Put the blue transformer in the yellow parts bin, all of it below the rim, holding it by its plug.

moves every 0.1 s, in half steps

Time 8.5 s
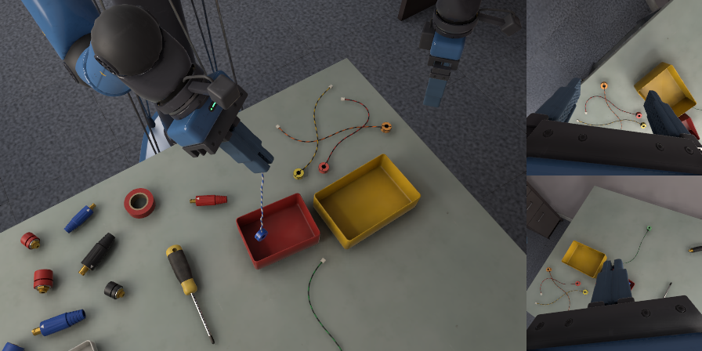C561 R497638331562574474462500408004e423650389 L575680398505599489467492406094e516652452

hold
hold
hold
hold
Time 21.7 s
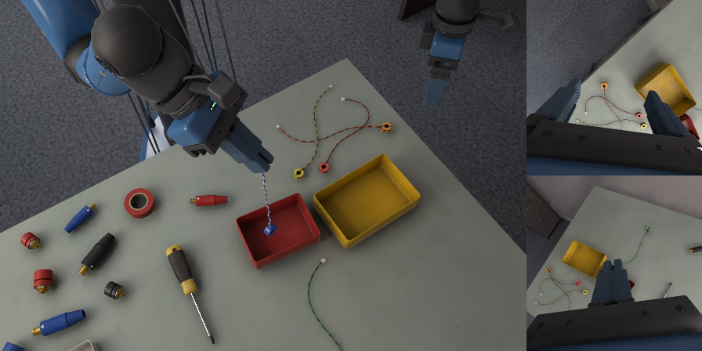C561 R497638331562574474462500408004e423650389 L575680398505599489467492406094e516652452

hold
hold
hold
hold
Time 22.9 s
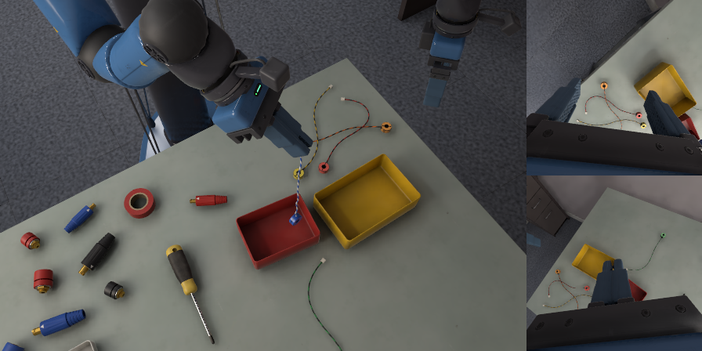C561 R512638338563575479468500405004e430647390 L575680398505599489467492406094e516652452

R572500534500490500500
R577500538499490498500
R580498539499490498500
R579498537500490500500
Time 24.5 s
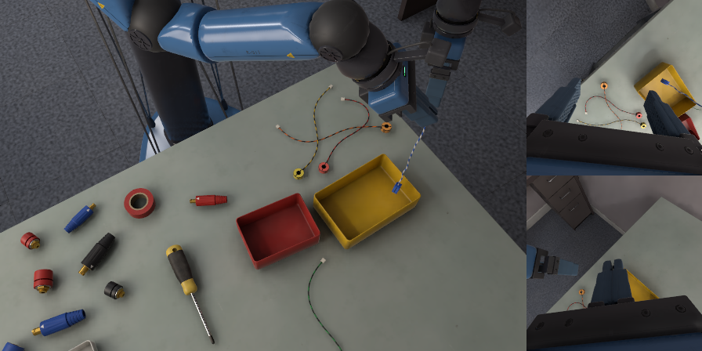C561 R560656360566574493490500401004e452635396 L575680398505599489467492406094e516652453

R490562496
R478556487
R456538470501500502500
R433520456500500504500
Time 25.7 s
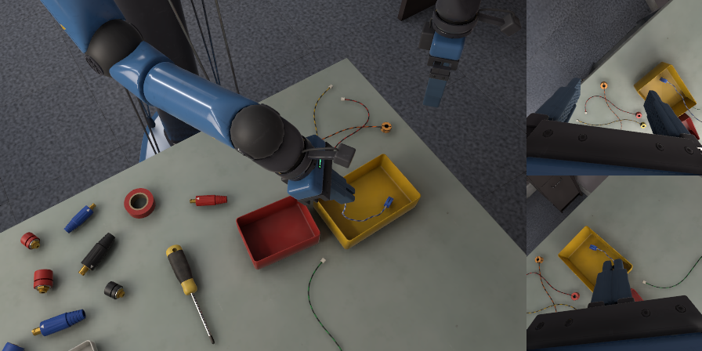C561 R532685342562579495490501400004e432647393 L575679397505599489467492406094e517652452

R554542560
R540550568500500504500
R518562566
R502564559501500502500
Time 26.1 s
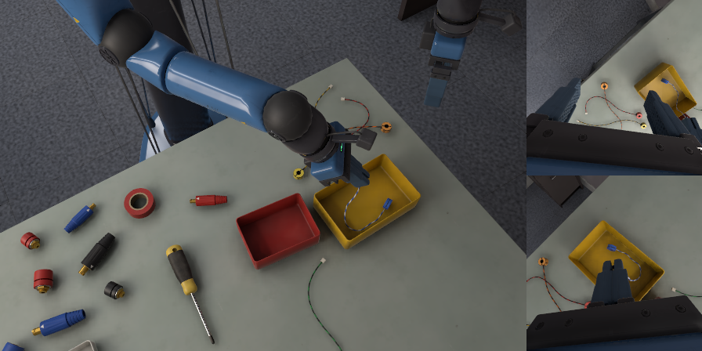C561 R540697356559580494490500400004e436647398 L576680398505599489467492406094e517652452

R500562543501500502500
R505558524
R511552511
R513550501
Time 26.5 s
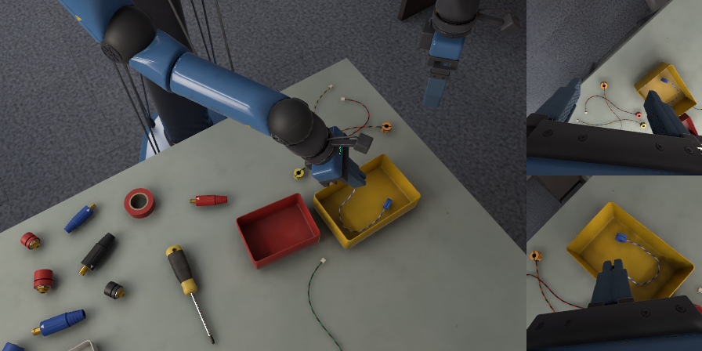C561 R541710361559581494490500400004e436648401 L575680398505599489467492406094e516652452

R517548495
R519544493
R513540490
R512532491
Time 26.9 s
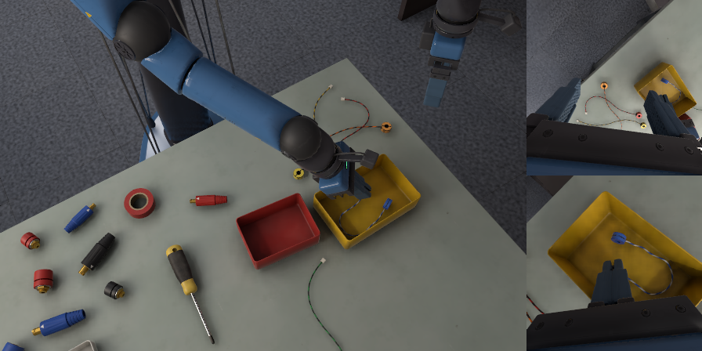C561 R545720359559581495490500400004e444642397 L575680398505599489467492406094e516652453

R507518495
hold
hold
hold
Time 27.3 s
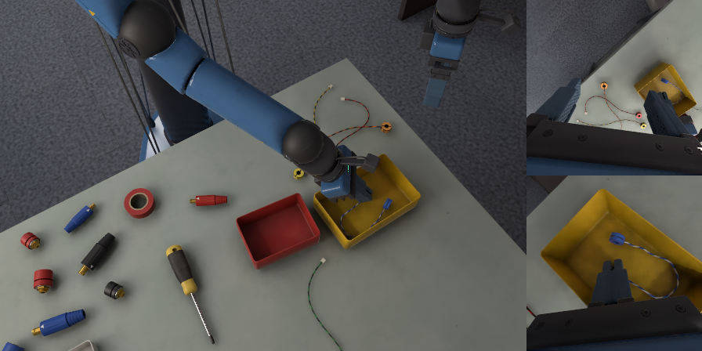C561 R546721359559581494490500400004e447639395 L575680398505599489467492406094e516652452

hold
R498500501500500500517
hold
R500500500
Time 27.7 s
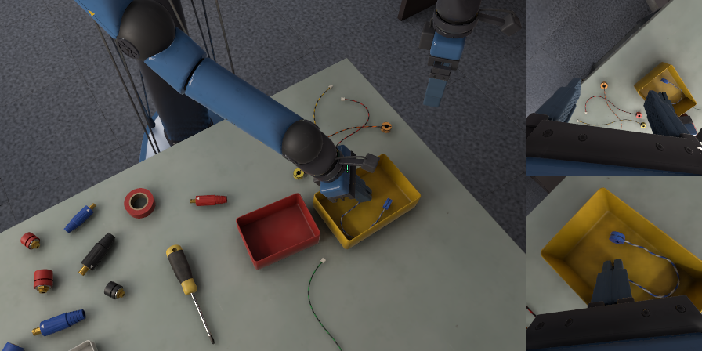C561 R545721359559581494490500400004e447640396 L575680398505599489467492406094e516652453

hold
hold
hold
R498494501
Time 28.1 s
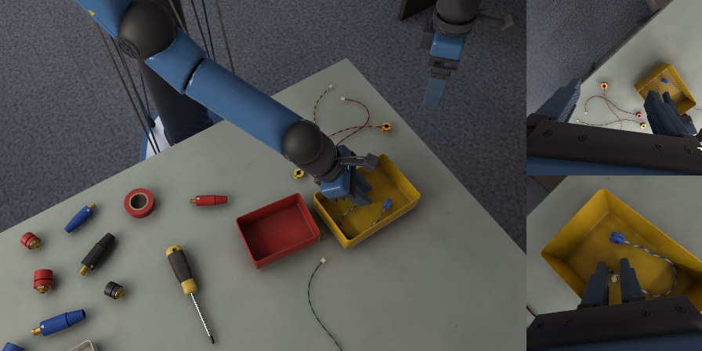C561 R545721359559581494490500400021e447639396 L575680398505599489467492406094e516652452

R496472500
R492446501
R481422501
R469408504500500500540
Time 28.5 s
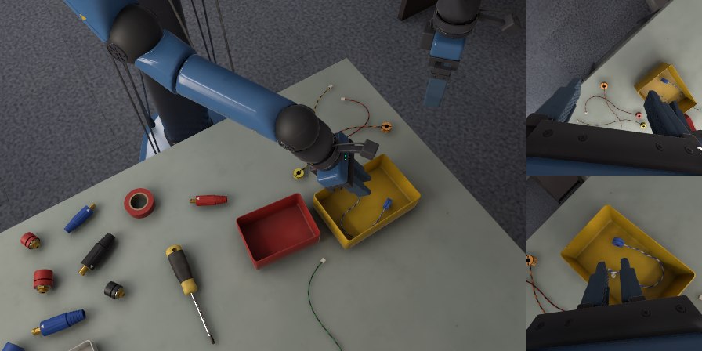C561 R542708359559581494490500400021e440645399 L575680398505599489467492406094e517652452

R461406505
R457416504
R465438503
R475460503
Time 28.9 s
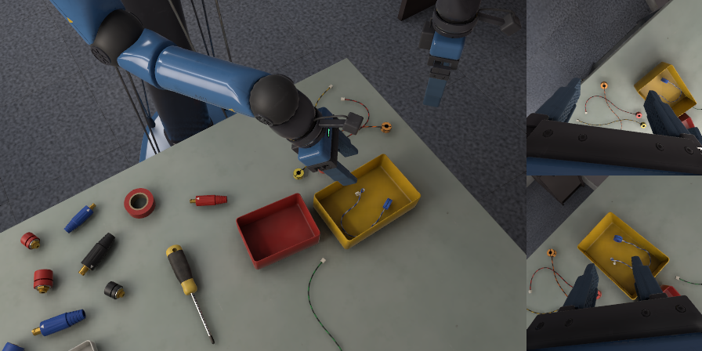C561 R534692360559581494490500400058e430651402 L575680398505599489467492406094e517652452

R488478503
hold
hold
R500500500
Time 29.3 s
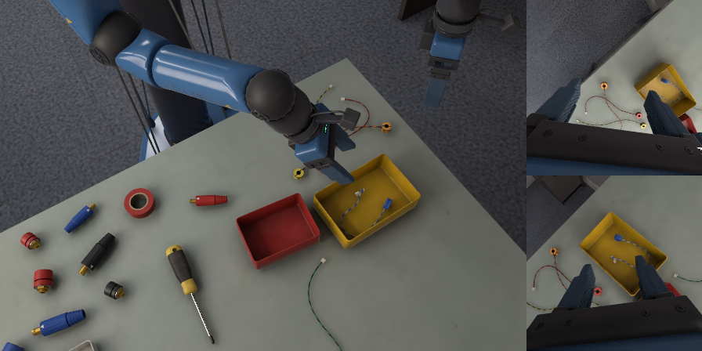C561 R533690360559581494490500400061e429652403 L575680398505599489467492406094e516652452

hold
hold
hold
hold
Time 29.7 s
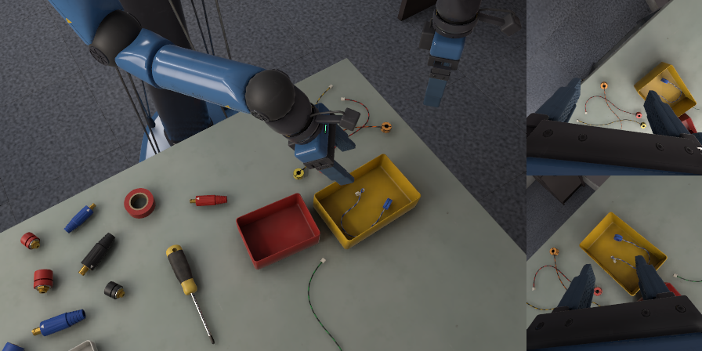C561 R533690360559581494490500400061e429652403 L575680398505599489467492406094e516652452

hold
hold
hold
hold
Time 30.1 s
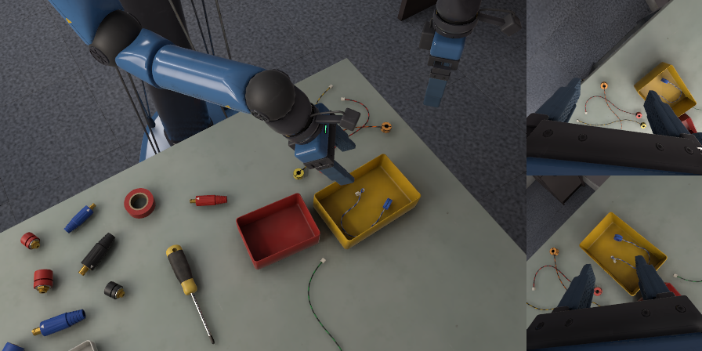C561 R533690360559581494490500400061e429652403 L575680398505599489467492406094e516652452

done
